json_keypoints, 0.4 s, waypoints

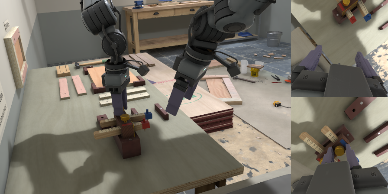R 309 32 116, 0 0 -100, -49 -87 0, 34. L 184 213 191, 25 -25 -93, -71 -71 0, 94. Base. Camera 445 822 482, -25 -89 -38, -96 29 -6
{"right": {"points": [308.5, 31.9, 235.9, 322.3, 55.8, 116.0, 295.8, 8.4, 115.8]}, "left": {"points": [153.4, 243.4, 302.5, 143.5, 172.7, 190.5, 224.2, 253.2, 190.6]}, "base": [0.0, 0.0, 0.000]}

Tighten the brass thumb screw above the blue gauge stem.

{"right": {"points": [308.5, 32.0, 236.0, 314.3, 40.9, 116.1, 303.9, 23.4, 116.0]}, "left": {"points": [153.4, 243.3, 302.5, 143.6, 172.6, 190.5, 224.3, 253.1, 190.5]}, "base": [-0.1, 0.0, 0.000]}
